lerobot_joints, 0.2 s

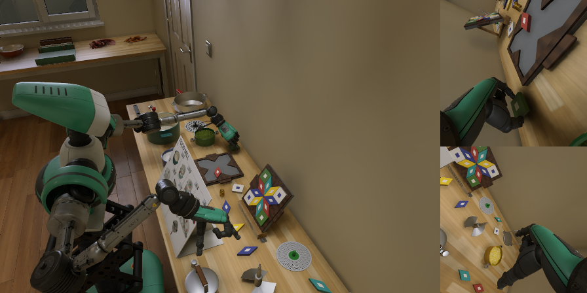R joints 52 92 -16 112 76 -79 -4, 470 -468 320, 12 -44 -89, 96 26 1, 72, tips 15 -12 123, 15 106 124, 6 43 74, -10 40 66, -21 39 60. L joints 67 35 -33 38 85 -65 -105, 699 375 28, 47 12 -87, -25 97 -1, 28, tips 15 -17 124, 16 -76 126, 7 -44 68, -10 -40 60, -21 -40 54. Torso joints 235. Base. Camera 382 -1036 1073, 14 80 -59, 98 -18 -2
{"right_j1.pos": 51.8, "right_j2.pos": 92.4, "right_j3.pos": -16.1, "right_j4.pos": 111.8, "right_j5.pos": 75.9, "right_j6.pos": -78.6, "right_j7.pos": -4.4, "right_grip.pos": 75, "right_thumb_x.pos": 15.1, "right_thumb_y.pos": -12.3, "right_thumb_z.pos": 123.0, "right_index_x.pos": 15.4, "right_index_y.pos": 105.5, "right_index_z.pos": 123.8, "right_middle_x.pos": 6.0, "right_middle_y.pos": 43.5, "right_middle_z.pos": 74.3, "right_ring_x.pos": -9.8, "right_ring_y.pos": 40.2, "right_ring_z.pos": 66.1, "right_little_x.pos": -21.4, "right_little_y.pos": 39.0, "right_little_z.pos": 59.9, "left_j1.pos": 66.6, "left_j2.pos": 35.1, "left_j3.pos": -33.1, "left_j4.pos": 37.7, "left_j5.pos": 85.5, "left_j6.pos": -64.7, "left_j7.pos": -104.8, "left_grip.pos": 29, "left_thumb_x.pos": 15.2, "left_thumb_y.pos": -17.2, "left_thumb_z.pos": 124.5, "left_index_x.pos": 15.5, "left_index_y.pos": -75.7, "left_index_z.pos": 125.6, "left_middle_x.pos": 6.7, "left_middle_y.pos": -43.8, "left_middle_z.pos": 67.5, "left_ring_x.pos": -9.7, "left_ring_y.pos": -40.0, "left_ring_z.pos": 59.9, "left_little_x.pos": -20.7, "left_little_y.pos": -40.2, "left_little_z.pos": 54.1, "t1.pos": 234.8, "forward.pos": 0.0, "left.pos": 0.0, "turn_left.pos": 0.0}

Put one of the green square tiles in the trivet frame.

{"right_j1.pos": 51.8, "right_j2.pos": 92.5, "right_j3.pos": -16.1, "right_j4.pos": 111.8, "right_j5.pos": 75.9, "right_j6.pos": -78.5, "right_j7.pos": -4.4, "right_grip.pos": 74, "right_thumb_x.pos": 14.9, "right_thumb_y.pos": -12.0, "right_thumb_z.pos": 123.1, "right_index_x.pos": 15.6, "right_index_y.pos": 105.6, "right_index_z.pos": 124.2, "right_middle_x.pos": 6.0, "right_middle_y.pos": 43.5, "right_middle_z.pos": 74.2, "right_ring_x.pos": -9.8, "right_ring_y.pos": 40.4, "right_ring_z.pos": 66.2, "right_little_x.pos": -20.6, "right_little_y.pos": 38.9, "right_little_z.pos": 59.8, "left_j1.pos": 66.0, "left_j2.pos": 37.1, "left_j3.pos": -33.3, "left_j4.pos": 43.0, "left_j5.pos": 84.6, "left_j6.pos": -65.9, "left_j7.pos": -100.8, "left_grip.pos": 13, "left_thumb_x.pos": 16.1, "left_thumb_y.pos": -32.6, "left_thumb_z.pos": 122.1, "left_index_x.pos": 16.7, "left_index_y.pos": -60.8, "left_index_z.pos": 122.4, "left_middle_x.pos": 6.7, "left_middle_y.pos": -43.8, "left_middle_z.pos": 64.9, "left_ring_x.pos": -9.8, "left_ring_y.pos": -40.5, "left_ring_z.pos": 58.5, "left_little_x.pos": -20.8, "left_little_y.pos": -40.0, "left_little_z.pos": 52.4, "t1.pos": 234.9, "forward.pos": 0.1, "left.pos": -0.1, "turn_left.pos": 0.0}
